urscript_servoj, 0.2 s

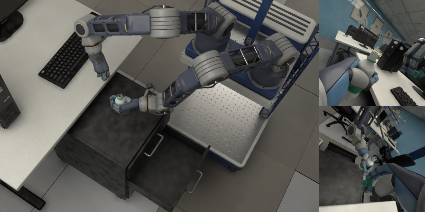R joints 13 53 -53 93 71 89 -146, 603 -418 925, 0 0 -100, 54 84 0, 14, tips 13 25 104, 21 51 106, 6 52 105, -9 37 47. L joints -28 66 14 101 -22 -67 77, 642 -349 859, -7 -99 -15, -100 7 -1, 0, tips 13 -36 101, 16 -43 102, 3 -38 101, -9 -39 99. Torso joints 519. Camera 1246 120 2233, -44 -19 -88, -52 85 8
servoj([0.2291, 0.9267, -0.9319, 1.6304, 1.2473, 1.5521, -2.5499]) # right
rq_move(210) # right
set_thumb([0.013, 0.025, 0.104]) # right
set_index([0.021, 0.051, 0.106]) # right
set_middle([0.006, 0.052, 0.105]) # right
set_ring([-0.009, 0.037, 0.047]) # right
servoj([-0.4963, 1.1591, 0.2486, 1.7712, -0.3886, -1.1703, 1.3406]) # left
rq_move(255) # left
set_thumb([0.013, -0.036, 0.101]) # left
set_index([0.016, -0.043, 0.102]) # left
set_middle([0.003, -0.038, 0.101]) # left
set_ring([-0.009, -0.039, 0.099]) # left
set_torso([0.519])

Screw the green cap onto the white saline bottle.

servoj([0.1868, 0.8949, -0.9255, 1.5672, 1.1323, 1.6324, -2.6125]) # right
rq_move(255) # right
set_thumb([0.015, 0.038, 0.100]) # right
set_index([0.019, 0.044, 0.103]) # right
set_middle([0.005, 0.047, 0.103]) # right
set_ring([-0.009, 0.036, 0.047]) # right
servoj([-0.4965, 1.1579, 0.2484, 1.7720, -0.3881, -1.1691, 1.3401]) # left
set_thumb([0.014, -0.052, 0.094]) # left
set_index([0.017, -0.031, 0.096]) # left
set_middle([0.004, -0.037, 0.100]) # left
set_ring([-0.009, -0.037, 0.099]) # left
